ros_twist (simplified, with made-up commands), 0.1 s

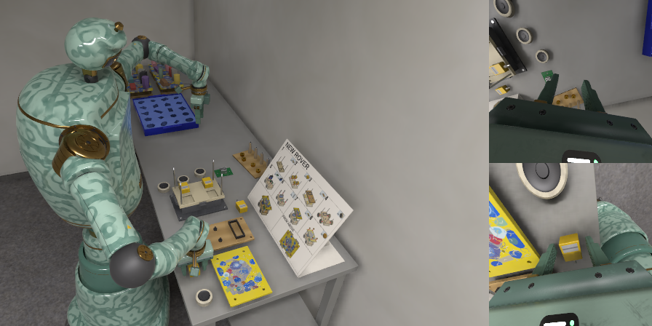R 325 -262 21, -2 13 -99, -98 -21 -1, 56. L 371 371 225, 1 0 -100, 26 96 0, 45. Base. Camera 326 -1008 1008, 15 79 -59, 99 -14 6

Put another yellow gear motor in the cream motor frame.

right_twist: {linear: {x: 0.003, y: 0.002, z: -0.005}, angular: {x: 0.00, y: 0.00, z: -0.04}}
right_gripper: {position: 0.020}
left_twist: {linear: {x: 0.000, y: 0.000, z: 0.000}, angular: {x: 0.00, y: 0.00, z: 0.00}}
left_gripper: {position: 0.045}
cmd_vel: {linear: {x: 0.000, y: 0.000}, angular: {z: 0.00}}
